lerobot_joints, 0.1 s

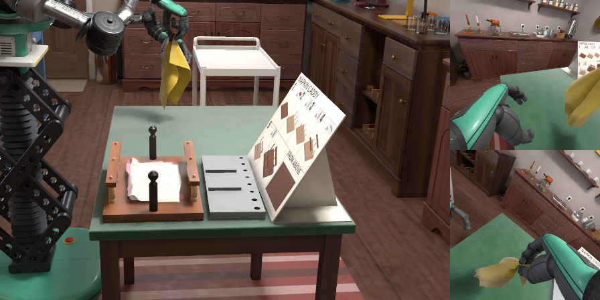R joints 63 12 -59 101 29 -99 60, 472 52 1063, -1 3 -100, 100 7 0, 0, tips 13 35 125, 21 48 121, 4 50 121, -10 38 59, -21 37 55. L joints 13 54 -15 93 93 -49 6, 481 260 932, -6 -67 -74, -100 9 0, 60, tips 8 -11 124, 21 -85 125, 4 -85 125, -10 -38 58, -21 -37 55. Torso joints 324. Base. Camera 371 -1967 1406, 13 93 -34, 99 -13 3
{"right_j1.pos": 62.9, "right_j2.pos": 12.1, "right_j3.pos": -58.7, "right_j4.pos": 100.7, "right_j5.pos": 29.4, "right_j6.pos": -99.0, "right_j7.pos": 60.2, "right_grip.pos": 0, "right_thumb_x.pos": 13.3, "right_thumb_y.pos": 34.6, "right_thumb_z.pos": 125.0, "right_index_x.pos": 20.6, "right_index_y.pos": 48.5, "right_index_z.pos": 120.9, "right_middle_x.pos": 4.4, "right_middle_y.pos": 49.9, "right_middle_z.pos": 120.9, "right_ring_x.pos": -9.8, "right_ring_y.pos": 37.8, "right_ring_z.pos": 58.8, "right_little_x.pos": -21.2, "right_little_y.pos": 37.4, "right_little_z.pos": 54.7, "left_j1.pos": 12.9, "left_j2.pos": 53.8, "left_j3.pos": -15.3, "left_j4.pos": 93.0, "left_j5.pos": 93.2, "left_j6.pos": -49.1, "left_j7.pos": 6.2, "left_grip.pos": 62, "left_thumb_x.pos": 8.1, "left_thumb_y.pos": -10.7, "left_thumb_z.pos": 123.5, "left_index_x.pos": 21.3, "left_index_y.pos": -85.1, "left_index_z.pos": 125.4, "left_middle_x.pos": 4.1, "left_middle_y.pos": -85.5, "left_middle_z.pos": 125.2, "left_ring_x.pos": -10.2, "left_ring_y.pos": -38.1, "left_ring_z.pos": 58.2, "left_little_x.pos": -21.3, "left_little_y.pos": -37.3, "left_little_z.pos": 54.7, "t1.pos": 323.5, "forward.pos": 0.0, "left.pos": 0.0, "turn_left.pos": 0.0}

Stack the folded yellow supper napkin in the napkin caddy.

{"right_j1.pos": 62.9, "right_j2.pos": 12.1, "right_j3.pos": -58.7, "right_j4.pos": 100.7, "right_j5.pos": 29.5, "right_j6.pos": -99.1, "right_j7.pos": 60.2, "right_grip.pos": 0, "right_thumb_x.pos": 13.7, "right_thumb_y.pos": 39.8, "right_thumb_z.pos": 124.5, "right_index_x.pos": 20.2, "right_index_y.pos": 45.2, "right_index_z.pos": 119.1, "right_middle_x.pos": 5.0, "right_middle_y.pos": 47.9, "right_middle_z.pos": 120.3, "right_ring_x.pos": -9.9, "right_ring_y.pos": 37.9, "right_ring_z.pos": 58.9, "right_little_x.pos": -20.6, "right_little_y.pos": 37.2, "right_little_z.pos": 55.1, "left_j1.pos": 13.4, "left_j2.pos": 52.6, "left_j3.pos": -16.0, "left_j4.pos": 92.3, "left_j5.pos": 94.9, "left_j6.pos": -50.0, "left_j7.pos": 4.8, "left_grip.pos": 63, "left_thumb_x.pos": 8.1, "left_thumb_y.pos": -10.6, "left_thumb_z.pos": 123.5, "left_index_x.pos": 21.3, "left_index_y.pos": -85.3, "left_index_z.pos": 125.4, "left_middle_x.pos": 4.0, "left_middle_y.pos": -85.3, "left_middle_z.pos": 125.1, "left_ring_x.pos": -10.3, "left_ring_y.pos": -37.7, "left_ring_z.pos": 58.8, "left_little_x.pos": -20.4, "left_little_y.pos": -37.1, "left_little_z.pos": 55.0, "t1.pos": 323.2, "forward.pos": 0.1, "left.pos": 0.0, "turn_left.pos": 0.0}
